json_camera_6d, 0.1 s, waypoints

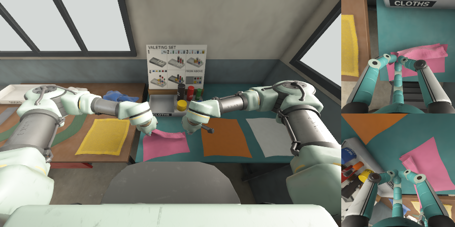R 97 75 621, -1 34 94, -85 49 -19, 0, tips 0 -8 146, 4 5 146, -4 0 145. L -110 80 616, -1 34 94, 85 -49 19, 2, tips 0 7 147, 11 -6 147, -7 -4 147. Base. Head 0 50. Camera 653, 0 -64 -77
{"right": {"position": [0.097, 0.075, 0.621], "rotation": [0.521, 0.804, -0.288, -0.854, 0.486, -0.187], "gripper": 0.000, "thumb": [0.000, -0.008, 0.146], "index": [0.004, 0.005, 0.146], "middle": [-0.004, 0.000, 0.145]}, "left": {"position": [-0.110, 0.080, 0.616], "rotation": [-0.519, -0.804, 0.290, 0.855, -0.485, 0.186], "gripper": 0.002, "thumb": [0.000, 0.007, 0.147], "index": [0.011, -0.006, 0.147], "middle": [-0.007, -0.004, 0.147]}, "base": [0.000, 0.000, 0.000], "head": [-0.001, 0.871]}

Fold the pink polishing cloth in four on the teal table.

{"right": {"position": [0.098, 0.076, 0.620], "rotation": [0.521, 0.800, -0.297, -0.853, 0.485, -0.191], "gripper": 0.028, "thumb": [0.000, 0.015, 0.131], "index": [-0.021, -0.012, 0.124], "middle": [0.023, -0.013, 0.123]}, "left": {"position": [-0.110, 0.080, 0.617], "rotation": [-0.519, -0.801, 0.298, 0.855, -0.482, 0.192], "gripper": 0.029, "thumb": [0.000, -0.018, 0.130], "index": [-0.021, 0.012, 0.122], "middle": [0.022, 0.013, 0.122]}, "base": [0.000, 0.000, -0.001], "head": [-0.019, 0.870]}
